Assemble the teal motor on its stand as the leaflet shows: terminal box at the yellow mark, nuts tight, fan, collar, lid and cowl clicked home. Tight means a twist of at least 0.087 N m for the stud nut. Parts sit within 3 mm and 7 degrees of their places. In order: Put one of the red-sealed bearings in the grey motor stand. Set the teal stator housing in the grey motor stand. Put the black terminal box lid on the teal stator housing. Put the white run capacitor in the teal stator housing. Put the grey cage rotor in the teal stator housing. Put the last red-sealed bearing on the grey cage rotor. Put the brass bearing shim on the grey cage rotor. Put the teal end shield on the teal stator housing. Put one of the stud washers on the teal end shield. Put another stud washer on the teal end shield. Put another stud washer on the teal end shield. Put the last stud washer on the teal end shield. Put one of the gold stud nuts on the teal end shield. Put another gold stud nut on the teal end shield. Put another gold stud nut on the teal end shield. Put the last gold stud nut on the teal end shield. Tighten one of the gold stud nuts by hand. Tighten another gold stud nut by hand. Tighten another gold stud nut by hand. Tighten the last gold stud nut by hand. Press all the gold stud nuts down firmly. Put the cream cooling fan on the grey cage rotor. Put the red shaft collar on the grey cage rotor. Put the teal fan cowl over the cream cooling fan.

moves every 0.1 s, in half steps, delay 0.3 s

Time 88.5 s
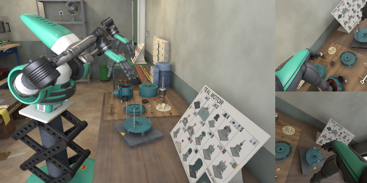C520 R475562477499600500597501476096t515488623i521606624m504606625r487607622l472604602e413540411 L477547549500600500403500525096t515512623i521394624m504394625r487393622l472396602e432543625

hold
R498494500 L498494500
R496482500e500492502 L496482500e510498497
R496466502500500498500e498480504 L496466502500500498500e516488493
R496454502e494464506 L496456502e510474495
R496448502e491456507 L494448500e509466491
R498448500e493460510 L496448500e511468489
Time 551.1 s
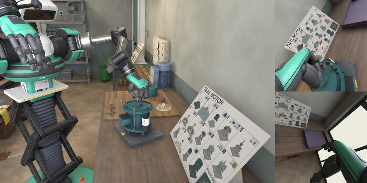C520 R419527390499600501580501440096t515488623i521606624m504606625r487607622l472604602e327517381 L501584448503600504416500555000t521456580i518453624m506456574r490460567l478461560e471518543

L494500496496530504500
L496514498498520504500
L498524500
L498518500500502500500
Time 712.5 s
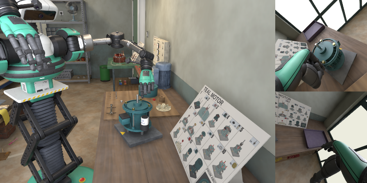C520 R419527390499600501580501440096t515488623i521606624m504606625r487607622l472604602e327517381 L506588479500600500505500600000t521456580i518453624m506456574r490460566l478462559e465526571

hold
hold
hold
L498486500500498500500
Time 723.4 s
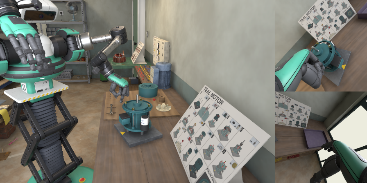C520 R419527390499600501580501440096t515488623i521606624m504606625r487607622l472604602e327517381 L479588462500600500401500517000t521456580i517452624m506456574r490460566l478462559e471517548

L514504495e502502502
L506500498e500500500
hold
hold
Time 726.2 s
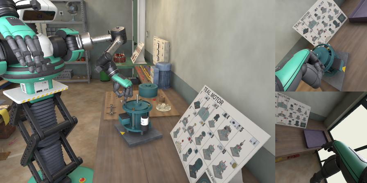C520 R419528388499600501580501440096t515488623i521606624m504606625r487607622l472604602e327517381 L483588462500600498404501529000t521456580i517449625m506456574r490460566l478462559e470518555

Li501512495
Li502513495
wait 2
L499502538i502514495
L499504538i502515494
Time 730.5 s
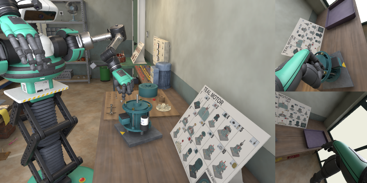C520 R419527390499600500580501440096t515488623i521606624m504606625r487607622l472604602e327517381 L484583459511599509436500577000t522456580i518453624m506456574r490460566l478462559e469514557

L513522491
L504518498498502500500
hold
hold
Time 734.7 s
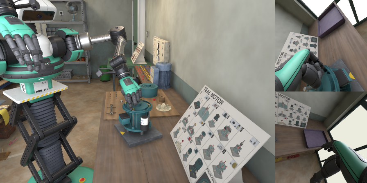C520 R418527389500600501580501440096t515488623i521606624m504606625r487607622l472604602e327517381 L492589445516598507457501590000t521456580i517449626m506456574r490460566l478462559e471518546

L532502526
hold
Li499508497
L532504524i500509497
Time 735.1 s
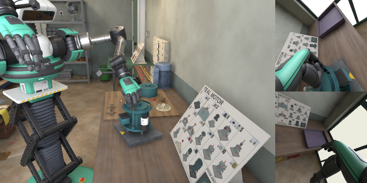C520 R418527389500600501580501440096t515488623i521606624m504606625r487607622l472604602e327517381 L492588445516598507457501590000t521456580i517448626m506456574r490460566l478462559e471518546

hold
Li500509497
L530502528i500511496
hold
L532502528i501512496
Li502513495
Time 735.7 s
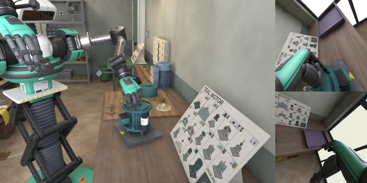C520 R418527388500600501580501440096t515488623i521606624m504606625r487607622l472604602e327517381 L492588445516598507457501590000t521456580i517449626m506456574r490460566l478462559e471518547

hold
hold
L530502532
L528500534
hold
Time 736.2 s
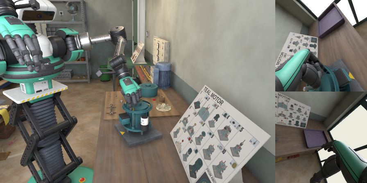C520 R418528388500600501580501440096t515488623i521606624m504606625r487607622l472604602e327517381 L492589445516598507457501590000t521456580i517450625m506456574r490460566l478462559e471518547

Li501512495
L530502532
Li502513495
hold
L530502534
L528502536i502514495
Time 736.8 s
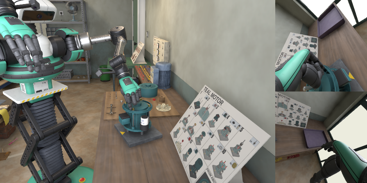C520 R418528388500600501580501440096t515488623i521606624m504606625r487607622l472604602e327517381 L491588445516598506457501590000t521456580i517450625m506456574r490460566l478462559e471518547

L526502536
L524504536i501517493
L518506533i499519492e497494512
L514506531i498520492
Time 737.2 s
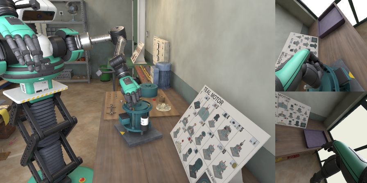C520 R418528388500600501580501440096t515488623i521606624m504606625r487607622l472604602e327517381 L492588446517598506457501590000t521456580i520448626m506456574r490460566l478462559e471518548

L512506531
L514504531i501527490
L512502531504494498500
L491494509i500502499
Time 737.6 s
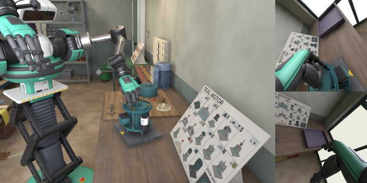C520 R418528389499600501580501440096t515488623i521606624m504606625r487607622l472604602e327517381 L491588448517598506457502590000t521456580i520440628m506456574r490460566l478462559e470517550

L498492496i499497501
L509494489i499496501
L511498493
Li500497501
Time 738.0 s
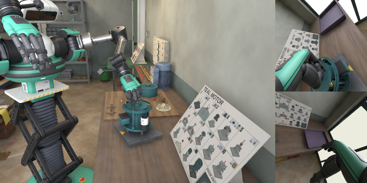C520 R420527391499600500580501440096t515488623i521606624m504606625r487607622l472604602e328517381 L492588453517598508455501589000t521458581i518459622m506456574r490460566l478462559e470517552

hold
hold
hold
hold
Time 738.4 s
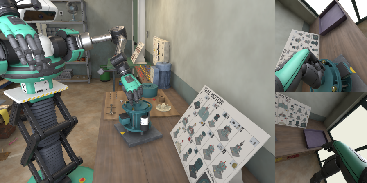C520 R419527389499600501580501440096t515488623i521606624m504606625r487607622l472604602e327517381 L494587451517598509455500589000t521457581i518456623m506456574r490460566l478462559e470517551

L498500498
L500500498
hold
hold
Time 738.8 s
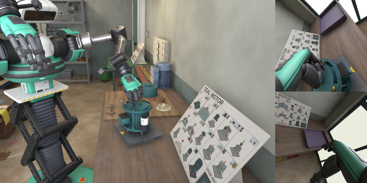C520 R419527389499600501580501440096t515488623i521606624m504606625r487607622l472604602e327517381 L494587451517598509455500589000t521457581i518456623m506456574r490460566l478462559e470517551

hold
hold
L498482500
L498464504
L497456522498494504500
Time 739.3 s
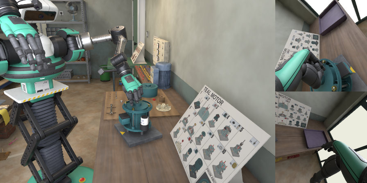C520 R419527390499600500580501440096t515488623i521606624m504606625r487607622l472604602e327517381 L494587451517598509455500589000t521457581i518456623m506456574r490460566l478462559e470517551

L493458544498490506500
L488476567495484510500e483502569
L486500585493478512500e476512583
L500514592493476514500
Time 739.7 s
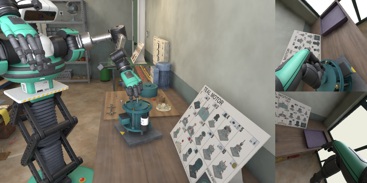C520 R419527389499600501580501440096t515488623i521606624m504606625r487607622l472604602e327517381 L493581453516598508453500588000t521457581i518456623m506456574r490460566l478462559e469515554

L520518586491474513500
L546516559491476511500
L562518534493480510500
L545524515498488506500
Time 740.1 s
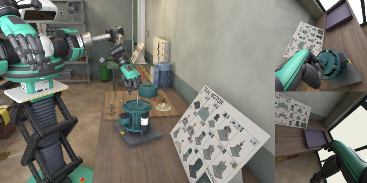C520 R419527390499600501580501440096t515488623i521606624m504606625r487607622l472604602e327517381 L491580470508600505441501581000t521457581i518456623m506456574r490460566l478462559e465518571

L518526503500496502500
L502518500
hold
hold
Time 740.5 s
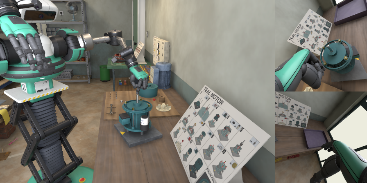C520 R419527390499600501580501440096t515488623i521606624m504606625r487607622l472604602e327517381 L501584479500600500430500571000t521457581i518456623m506456574r490460566l478462559e462523578

hold
hold
hold
L507496488
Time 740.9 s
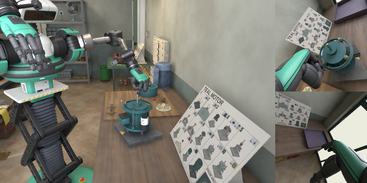C520 R419527390499600500580501440096t515488623i521606624m504606625r487607622l472604602e327517381 L502586479500600500430500571000t521457581i518456623m506456574r490460566l478462559e462523577

L511492479
L512494477
L509500483
L505508490e505494488
L500512498e502496494
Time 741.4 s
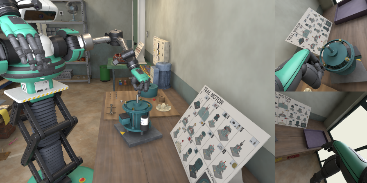C520 R419527390499600500580501440096t515488623i521606624m504606625r487607622l472604602e327517381 L503586477500600500430500571000t521457581i518456623m506456574r490460566l478462559e463522575

L500508500498500500500
L500504502
Li499497501
Li499497501
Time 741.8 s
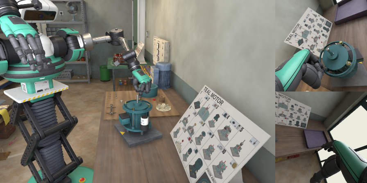C520 R419527390499600501580501440096t515488623i521606624m504606625r487607622l472604602e327517381 L504587474500600500430500571000t521457581i518456623m506456574r490460566l478462559e465521572

Li499496501
L498498500
L494494496i499495502
L489498487
L483504483i499498501
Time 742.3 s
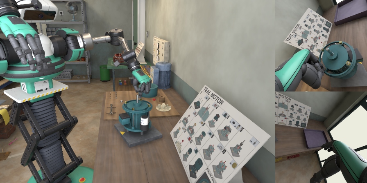C520 R419527390499600501580501440096t515488623i521606624m504606625r487607622l472604602e327517381 L504587474500600500430500571000t521457581i518456623m506456574r490460566l478462559e465521572

L485510491i500499500
L492512501
L502510502
L506506498i500501500
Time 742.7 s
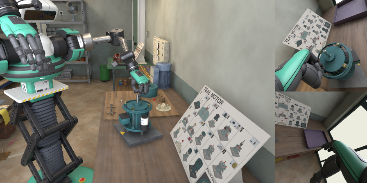C520 R419527390499600501580501440096t515488623i521606624m504606625r487607622l472604602e327517381 L501587471500600500430500571000t521456580i517453624m506456574r490460566l478462559e465521571

L504502496
Li500501500
Li500499500
hold
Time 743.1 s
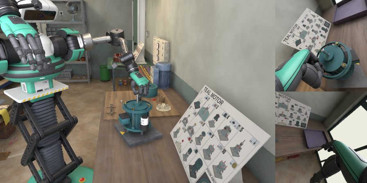C520 R419527390499600500580501440096t515488623i521606624m504606625r487607622l472604602e327517381 L502589471500600500430500571000t521456580i517453624m506456574r490460566l478462559e466522570

hold
Li500498501
L500500502i500498501
hold
hold
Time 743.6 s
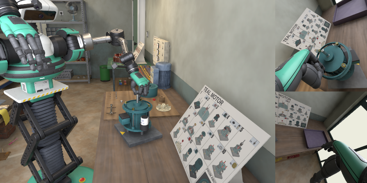C520 R419527390499600501580501440096t515488623i521606624m504606625r487607622l472604602e327517381 L502589471500600500430500571000t521456580i518455624m506456574r490460566l478462559e466522570

hold
Li499499500
hold
L511500513
L530500528i500498501
L530500530i500498501
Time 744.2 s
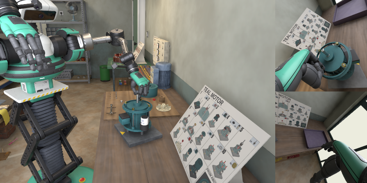C520 R419527390499600501580501440096t515488623i521606624m504606625r487607622l472604602e327517381 L502589471500600500430500571000t521456580i517453624m506456574r490460566l478462559e466522570

L528500528i499494502
L526500526i499495502
L524500526i499495502
L524500526i498496501
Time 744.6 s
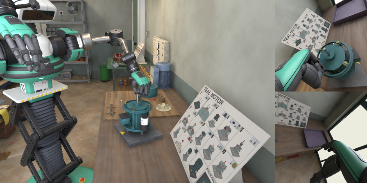C520 R417527388500600501580501440096t515488623i521606624m504606625r487607622l472604602e327517381 L502589473499600499431500572000t521457580i519457623m506456574r490460566l478462559e465523572

L522502528i498495502
L524502528i497495502
Li497495501
Li497496501
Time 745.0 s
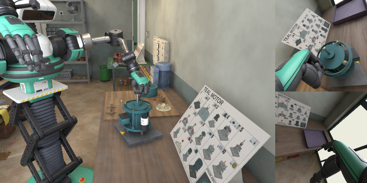C520 R418527388500600501580501440096t515488623i521606624m504606625r487607622l472604602e327517381 L502589474499600499431500572000t521456580i519454624m506456574r490460566l478462559e464523573

hold
L528502526
Li497496501
hold
